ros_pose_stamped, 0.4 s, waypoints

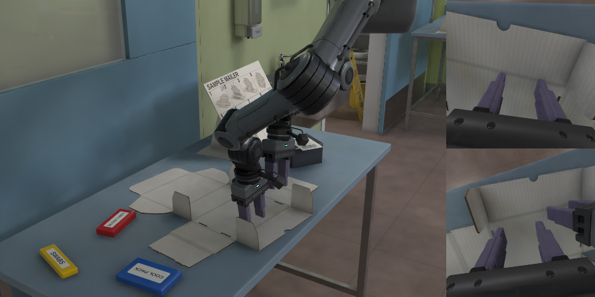R 237 160 947, 3 23 -97, 58 79 21, 48. L 297 251 886, -9 -12 -99, 59 79 -16, 48. Base. Camera 252 1482 1574, 9 -92 -37, -100 -9 -2
right_pose: {position: {x: 0.2370, y: 0.1600, z: 0.9468}, orientation: {x: -0.307, y: -0.945, z: -0.115, w: 0.019}}
right_gripper: {position: 0.0482}
left_pose: {position: {x: 0.2974, y: 0.2508, z: 0.8860}, orientation: {x: -0.312, y: -0.947, z: 0.074, w: 0.025}}
left_gripper: {position: 0.0481}
base: {forward: 0.0000, left: 0.0000, turn_left: 0.000}

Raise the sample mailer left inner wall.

right_pose: {position: {x: 0.2689, y: 0.1281, z: 0.9334}, orientation: {x: -0.311, y: -0.944, z: -0.108, w: -0.014}}
left_pose: {position: {x: 0.3753, y: 0.2393, z: 0.8905}, orientation: {x: -0.313, y: -0.947, z: 0.072, w: 0.022}}
base: {forward: 0.0000, left: -0.0001, turn_left: 0.000}
